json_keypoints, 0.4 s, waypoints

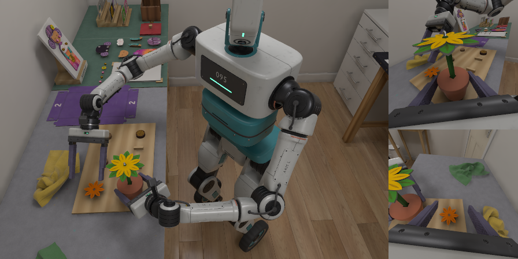R 613 -172 102, 52 52 -68, 70 -71 -1, 94. L 508 -67 66, 2 -91 -42, -100 -3 0, 91. Base. Camera 718 528 966, -45 -52 -72, -76 65 0
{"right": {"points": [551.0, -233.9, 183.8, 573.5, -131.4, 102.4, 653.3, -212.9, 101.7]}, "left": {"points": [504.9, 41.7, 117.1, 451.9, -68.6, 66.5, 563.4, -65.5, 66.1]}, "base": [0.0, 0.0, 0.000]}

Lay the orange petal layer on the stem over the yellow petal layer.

{"right": {"points": [545.4, -232.0, 134.5, 566.1, -129.5, 54.2, 646.0, -204.3, 53.9]}, "left": {"points": [503.8, 41.3, 117.2, 455.0, -69.1, 66.0, 560.4, -65.4, 66.3]}, "base": [-0.1, -0.1, 0.000]}
